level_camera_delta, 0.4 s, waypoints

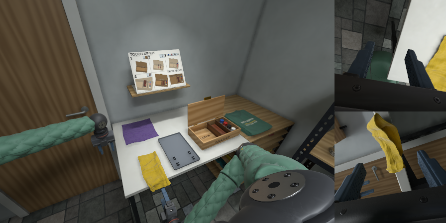R -20 784 371, -37 9 92, -4 99 -12, 81. L -348 619 545, 0 100 0, 91 0 42, 49. Base. Head -35 32. Camera 782, 0 54 84, 100 0 0

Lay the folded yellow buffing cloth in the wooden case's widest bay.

R496500501513494496500 L482501493500500500501 B500500500 E501500
